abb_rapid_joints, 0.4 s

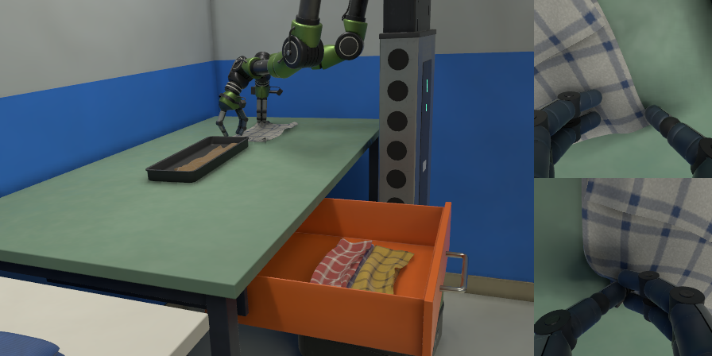R joints -15 5 82 -37 -77 -96, 519 -162 832, 4 7 -100, -47 88 5, 0, tips 0 -6 143, 12 4 146, -12 7 145. L joints -26 8 77 -39 -84 -86, 505 87 829, 2 -3 -100, 45 89 -2, 40, tips 0 29 146, 12 -28 147, -12 -28 147. Torso joints 743. Base. Camera -527 1688 1204, 47 -84 -28, -88 -47 -5
T_ROB_R: MoveAbsJ [-14.9,4.8,82.2,-36.5,-76.7,-95.9], vmax, fine, tool0;
T_ROB_R: g_MoveTo 0.0;
T_ROB_R: Set_thumb [0.0,-6.0,143.5];
T_ROB_R: Set_index [11.5,4.4,145.7];
T_ROB_R: Set_middle [-11.5,6.5,144.9];
T_ROB_L: MoveAbsJ [-26.1,8.4,77.0,-39.0,-84.4,-86.3], vmax, fine, tool0;
T_ROB_L: g_MoveTo 39.8;
T_ROB_L: Set_thumb [0.0,29.2,145.8];
T_ROB_L: Set_index [11.5,-27.6,146.8];
T_ROB_L: Set_middle [-11.5,-27.9,146.8];
Set_torso [743.1];
Set_base [0.0,0.0,0.0];

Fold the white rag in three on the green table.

T_ROB_R: Set_thumb [0.0,10.9,133.9];
T_ROB_R: Set_index [11.5,-10.2,138.4];
T_ROB_R: Set_middle [-11.5,-5.3,139.2];
T_ROB_L: MoveAbsJ [-25.4,8.3,77.0,-39.1,-82.0,-91.2], vmax, fine, tool0;
T_ROB_L: g_MoveTo 40.3;
T_ROB_L: Set_thumb [0.0,29.7,145.7];
T_ROB_L: Set_index [11.5,-27.9,146.7];
T_ROB_L: Set_middle [-11.5,-28.3,146.8];
Set_base [-0.1,0.1,0.0];
